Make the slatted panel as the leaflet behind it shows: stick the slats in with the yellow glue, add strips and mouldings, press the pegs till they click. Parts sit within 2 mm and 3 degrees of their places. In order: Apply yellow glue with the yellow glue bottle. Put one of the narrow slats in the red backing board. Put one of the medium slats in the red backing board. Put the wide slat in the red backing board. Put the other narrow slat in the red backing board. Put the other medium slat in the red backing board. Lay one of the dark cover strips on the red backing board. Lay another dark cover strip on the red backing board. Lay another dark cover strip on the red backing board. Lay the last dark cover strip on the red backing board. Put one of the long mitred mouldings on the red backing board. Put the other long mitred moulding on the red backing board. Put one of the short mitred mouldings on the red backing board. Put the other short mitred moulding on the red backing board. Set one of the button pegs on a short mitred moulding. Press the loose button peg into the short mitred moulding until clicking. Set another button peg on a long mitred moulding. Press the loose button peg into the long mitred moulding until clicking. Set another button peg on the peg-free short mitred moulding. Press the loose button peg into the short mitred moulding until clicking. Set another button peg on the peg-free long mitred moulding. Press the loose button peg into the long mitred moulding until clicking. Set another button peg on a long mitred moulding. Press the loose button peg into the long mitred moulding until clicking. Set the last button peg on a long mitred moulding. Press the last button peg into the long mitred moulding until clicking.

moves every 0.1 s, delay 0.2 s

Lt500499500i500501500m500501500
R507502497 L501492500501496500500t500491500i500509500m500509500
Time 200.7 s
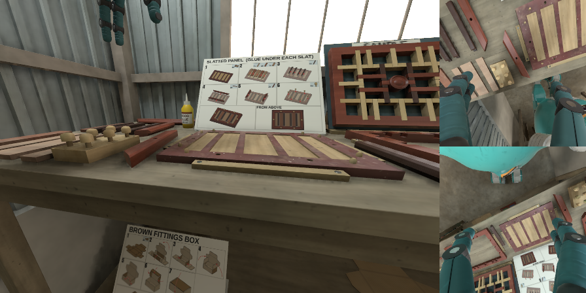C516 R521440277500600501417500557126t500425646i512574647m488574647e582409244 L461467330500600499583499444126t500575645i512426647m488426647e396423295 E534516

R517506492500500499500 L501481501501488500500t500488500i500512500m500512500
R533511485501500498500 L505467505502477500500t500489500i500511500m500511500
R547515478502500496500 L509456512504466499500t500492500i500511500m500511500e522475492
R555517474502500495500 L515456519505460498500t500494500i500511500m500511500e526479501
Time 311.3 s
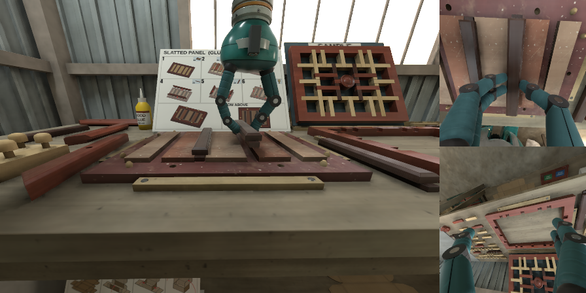C517 R609473271524594524405517527126t500425646i512574647m488574647e634442198 L513512315498600500600502500018t500519645i512484647m488484647e439449321 E514517

L500505500
L500503500
hold
hold
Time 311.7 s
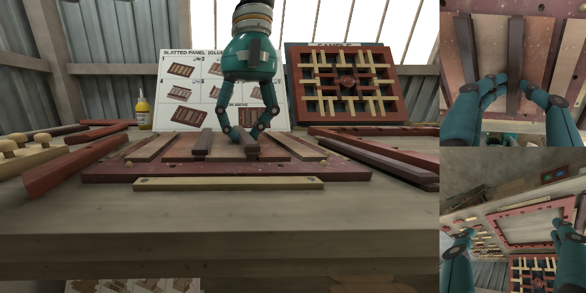C517 R609473271524594524405517527126t500425646i512574647m488574647e634442198 L513515315498600501600502500018t500519645i512484647m488484647e439451321 E514517

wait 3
Lt500493498i500505499m500505499
Lt500499500i500501500m500501500
Lt500502500i500499500m500499500
Lt500503500i500498500m500497500
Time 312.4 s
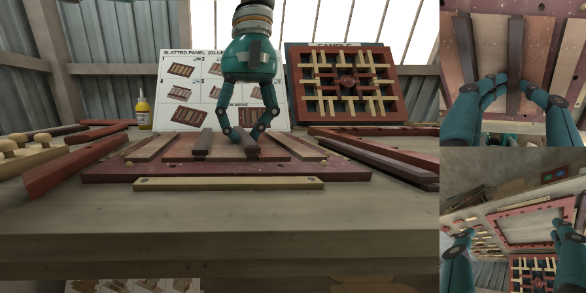C517 R609473271524594524405517527126t500425646i512574647m488574647e634442198 L513515315498600501600502500019t500519645i512483647m488483647e439451321 E514517

Lt500504499i500497499m500497499
Lt500503500
Li500497500m500497500
Lt500500501i500498500m500498500
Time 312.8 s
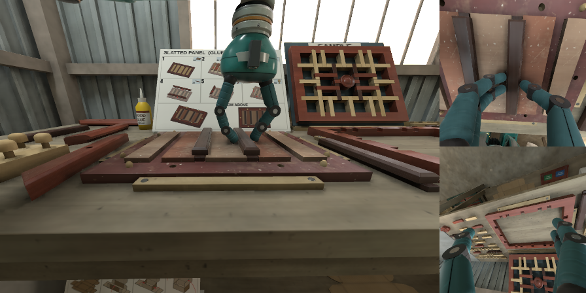C517 R609473271524594524405517527126t500425646i512574647m488574647e634442198 L513515315498600501600502500025t500522645i512480647m488480647e439451321 E514517

Lt500499500
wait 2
L497489501t500502500i500498500m500498500
L491478502
L473474508
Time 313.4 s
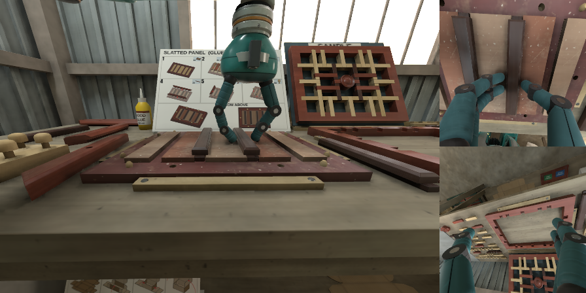C517 R609473271524594524405517527126t500425646i512574647m488574647e634442198 L513515315497600501600503500027t500522645i512478647m488478647e439450321 E514517

L454477513500501500500e453488489
L442484516e444491484
L439489517499501500500e442497480
L438494517e444500476
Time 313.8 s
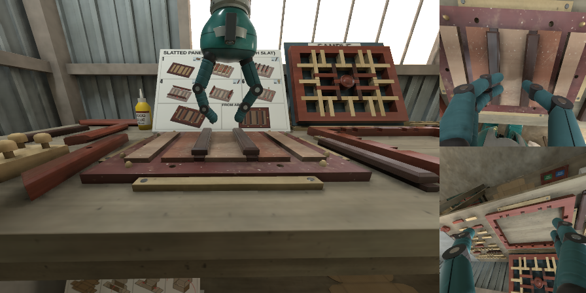C517 R609473271524594524405517527126t500425646i512574647m488574647e634442198 L499505320498600501600502500031t500524645i512476647m488476647e421445317 E514517

L438495517500501501500
L438497517500501501500
L438497518
L438497518500501500500
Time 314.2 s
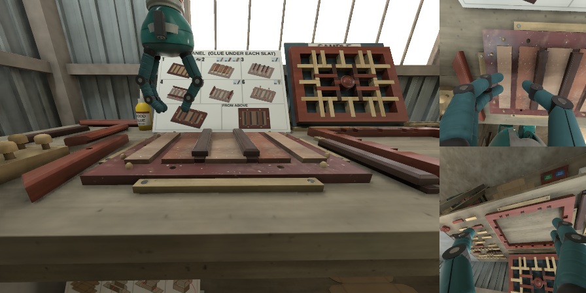C517 R609473271524594524405517527126t500425646i512574647m488574647e634442198 L472502327498600500600502498031t500524645i512476647m488476647e398446305 E514517

L438497517
L438497517500501501500
L438496518500501501500
L438497518
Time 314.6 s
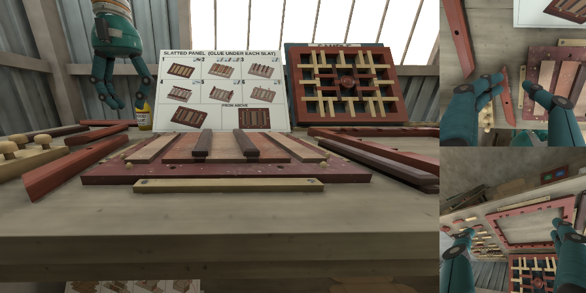C517 R609473271524594524405517527126t500425646i512574647m488574647e634442198 L445501335498600500600502497031t500524645i512476647m488476647e383447291 E514517

L438497517500501501500
L439498517
L439499517
L442502516500501500500
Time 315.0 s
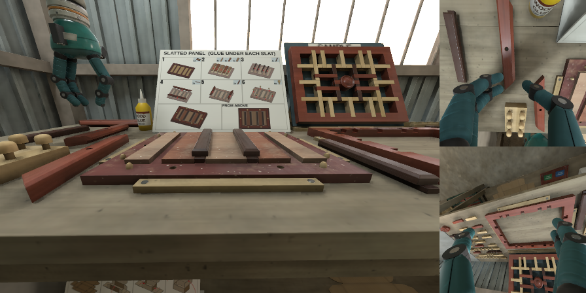C517 R609473271524594524405517527126t500425646i512574647m488574647e634442198 L419500343498600500600502496031t500524645i512476647m488476647e376446281 E514517

L447504515
L458507512
L471510508
L485511504
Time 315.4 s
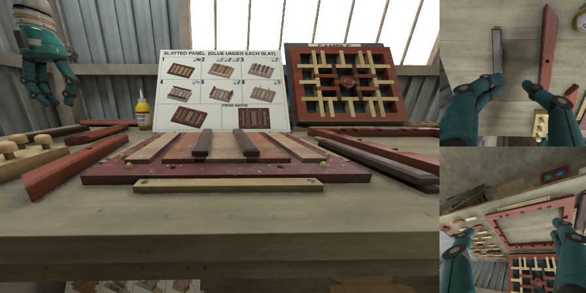C517 R609473271524594524405517527126t500425646i512574647m488574647e634442198 L395501350499600499600501495031t500524645i512476647m488476647e375447278 E514517

L494509502
L499506501
L500504500
hold
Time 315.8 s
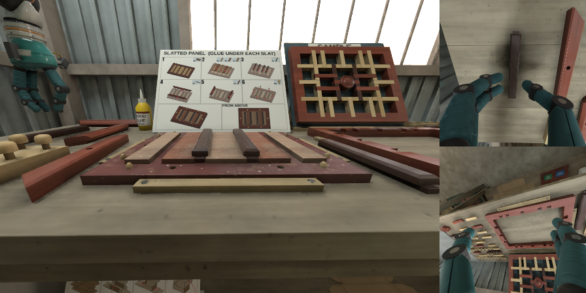C517 R609473271524594524405517527126t500425646i512574647m488574647e634442198 L389505352498600500600502495031t500524645i512476647m488476647e375447278 E514517

hold
hold
L501511501500501501500
L502522501
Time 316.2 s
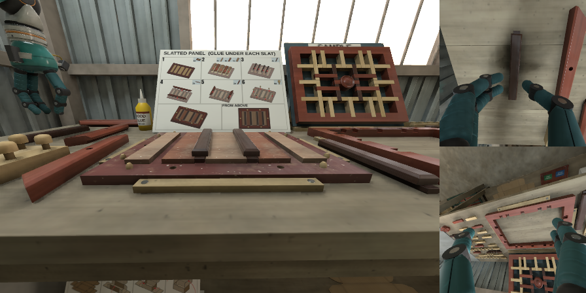C517 R609473271524594524405517527126t500425646i512574647m488574647e634442198 L389506352498600500600502495031t500524645i512476647m488476647e375447278 E514517

L502527501
L501526501501500500500
L501520500
L500512500
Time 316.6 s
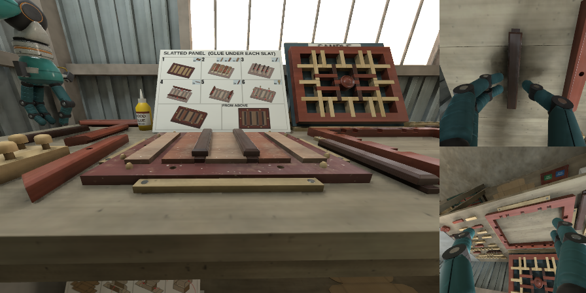C517 R609473271524594524405517527126t500425646i512574647m488574647e634442198 L389516352497600500600503494031t500524645i512476647m488476647e375449279 E514517

L500506501
L500503501
L500501500
hold
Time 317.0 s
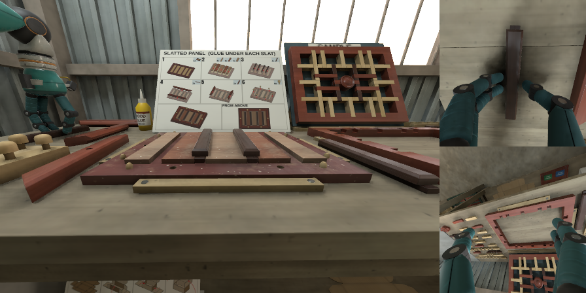C517 R609473271524594524405517527126t500425646i512574647m488574647e634442198 L389520352497600500600503494031t500524645i512476647m488476647e375449279 E514517

hold
L500500500
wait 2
Lt500495500i500505500m500505500
hold
Lt500495500i500505500m500505500
Lt500495500i500505500m500505500
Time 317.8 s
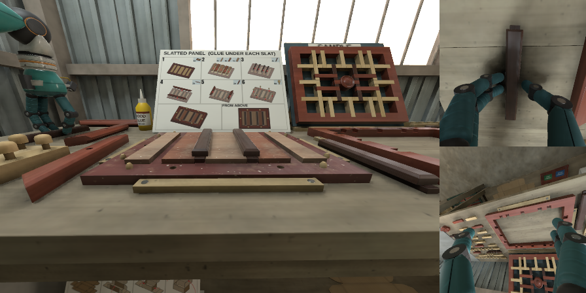C517 R609473271524594524405517527126t500425646i512574647m488574647e634442198 L389520352497600501600503494024t500521645i512480647m488480647e375449279 E514517

Lt500495500i500505500m500505500
Lt500498499i500502499m500502499
Lt500493497i500505498m500505498
Lt500488495i500509496m500509496
Lt500487495i500510497m500510497
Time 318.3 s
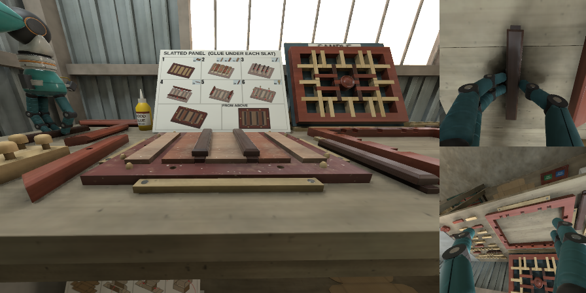C517 R609473271524594524405517527126t500425646i512574647m488574647e634442198 L389520352497600501600503494020t500519646i512482647m488482647e375449279 E514517

Lt500487495i500510497m500510497
hold
hold
L503488499
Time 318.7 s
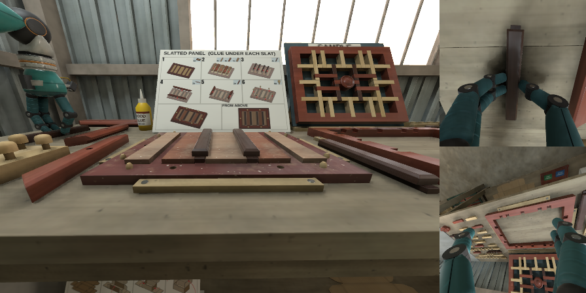C517 R609473271524594524405517527126t500425646i512574647m488574647e634442198 L389520352497600501600503494018t500518645i512483646m488483647e375449279 E514517

L510476496
L530474489500499500500
L550479482
L560485478499499500500
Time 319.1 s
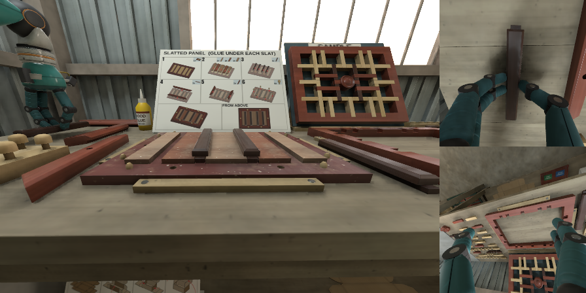C517 R609473271524594524405517527126t500425646i512574647m488574647e634442198 L393513351497600501600503494018t500518645i512483646m488483647e374448278 E514517

L563491477499499499500
L564496477
L564497477499498499500
L564498477e515502525
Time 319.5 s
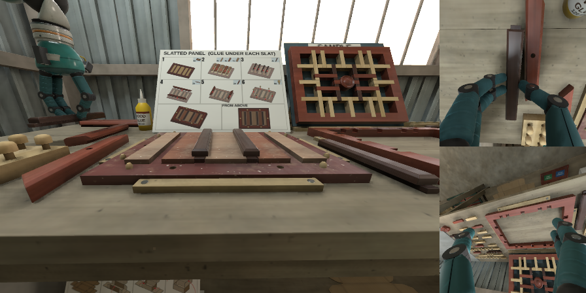C517 R609473271524594524405517527126t500425646i512574647m488574647e634442198 L418508341497600500600503496018t500518645i512483646m488483647e376448281 E514517

L564498477499498498500e519501528
L564498477
L563500477500499499500
L562501478500499499500
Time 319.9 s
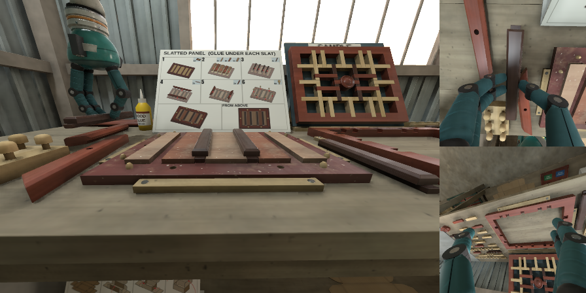C517 R609473271524594524405517527126t500425646i512574647m488574647e634442198 L446507331498600500600502498018t500518645i512483646m488483647e384449293 E514517

L559502479499498499500e538503535
L548504482
L535506487
L521509492
